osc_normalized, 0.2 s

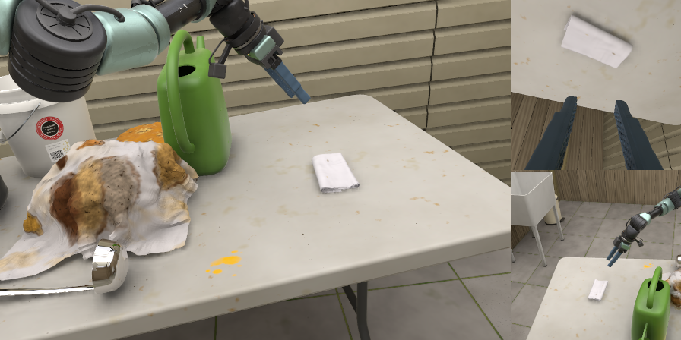R 525 -281 202, 46 -35 -82, 60 80 0, 40. Camera -149 -588 444, 75 47 -47, 47 -87 -12

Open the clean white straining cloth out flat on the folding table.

[-0.002, 0.002, -0.096, 0.000, 0.000, 0.000, 0.00]
